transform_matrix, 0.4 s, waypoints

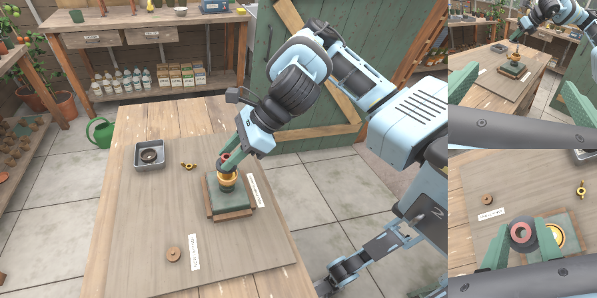R 518 -381 222, 57 -17 -80, -32 -95 -2, 33. L 413 92 293, 15 -99 -7, -99 -15 0, 110. Base. Camera 677 -73 604, -31 -63 -71, -90 44 1
right matrix: 0.758 -0.315 0.571 0.518 -0.264 -0.949 -0.174 -0.381 0.596 -0.019 -0.802 0.222; gripper: 0.033
left matrix: 0.010 -0.988 0.153 0.413 -0.069 -0.153 -0.986 0.092 0.998 -0.001 -0.070 0.293; gripper: 0.110
base: 0.000 0.000 0.000

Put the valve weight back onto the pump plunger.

right matrix: 0.743 -0.358 0.566 0.497 -0.295 -0.934 -0.204 -0.416 0.601 -0.015 -0.799 0.212; gripper: 0.000
left matrix: 0.010 -0.988 0.153 0.413 -0.069 -0.154 -0.986 0.092 0.998 -0.001 -0.070 0.293
